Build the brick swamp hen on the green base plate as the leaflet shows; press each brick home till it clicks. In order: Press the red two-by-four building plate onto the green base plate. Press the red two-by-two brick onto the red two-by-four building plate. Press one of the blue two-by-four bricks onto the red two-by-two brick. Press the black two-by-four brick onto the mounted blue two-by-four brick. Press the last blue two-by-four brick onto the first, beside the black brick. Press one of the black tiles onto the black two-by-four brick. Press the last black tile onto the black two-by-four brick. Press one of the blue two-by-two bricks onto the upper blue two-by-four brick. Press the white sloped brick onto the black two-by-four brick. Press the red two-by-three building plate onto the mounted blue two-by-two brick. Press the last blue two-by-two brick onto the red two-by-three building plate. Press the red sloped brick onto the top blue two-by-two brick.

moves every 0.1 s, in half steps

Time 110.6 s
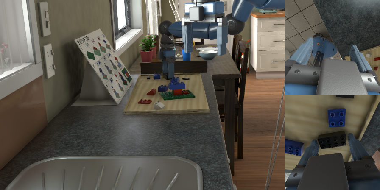C515 R524607729500600500475500597069e596544695 L537545516500600500425500566094e606511548

R503500500500500500460
R503500500500500500460
R500500500500500500490
R500500500500500500490
R500500500500500500490
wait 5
R500486500
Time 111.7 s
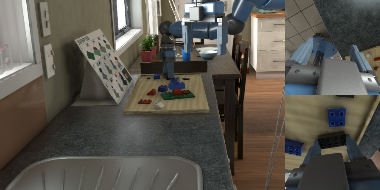C515 R524607729500600500475500597062e596544694 L537545516500600500425500566094e606511548

R501472494
R500462470
R501462442500502500500
R500470413
R500480393500504500500
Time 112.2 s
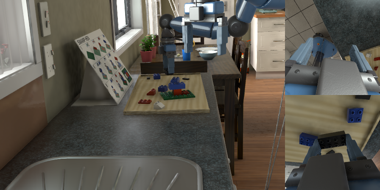C515 R524598714500600501476499597062e599546690 L537545516500600500425500566094e606511548

R501484384
R501488384497504500500
R498488384497506500500
R500488383498506501500
R501488384498506501500
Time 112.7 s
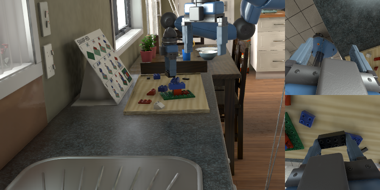C515 R524594682500600501481499598062e603548680 L537545516500600500425500566094e606511548

R501488384497506500500
R500488383499506498500
R500488386500506500500
R498490397
R499490411497502500500
